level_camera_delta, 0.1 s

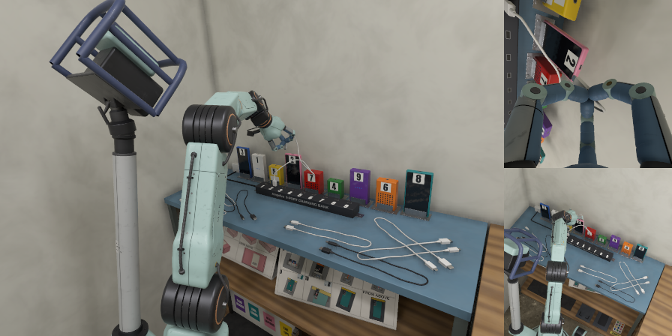R 98 313 1104, 48 70 54, 54 -71 44, 2, tips 0 -8 131, 9 4 132, -9 4 132. Base. Camera 527, -4 34 94, 99 11 0

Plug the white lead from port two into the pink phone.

R518512520499495489498t500501500i496499498m505498497 B500500500
